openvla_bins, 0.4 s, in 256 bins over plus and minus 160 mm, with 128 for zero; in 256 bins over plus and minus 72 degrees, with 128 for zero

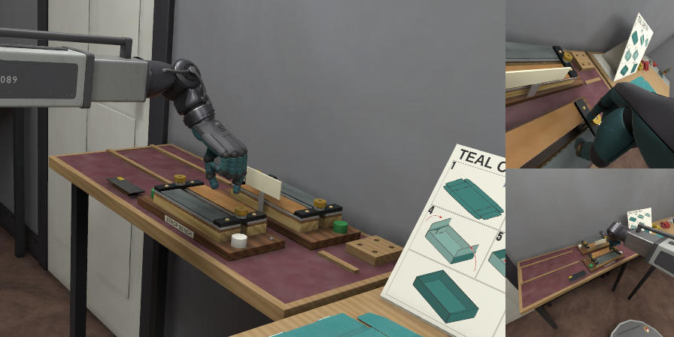R -55 34 1371, -8 96 28, 90 19 -38, 15, tips 15 23 122, 15 72 123, 6 35 84, -8 31 78, -18 31 69. Base. Camera 527, 9 -96 -28

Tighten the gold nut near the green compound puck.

115 122 143 130 101 120 42 128 128 128 128 128 128 128 128 129 128 128 128 128 129 129 128 128 128
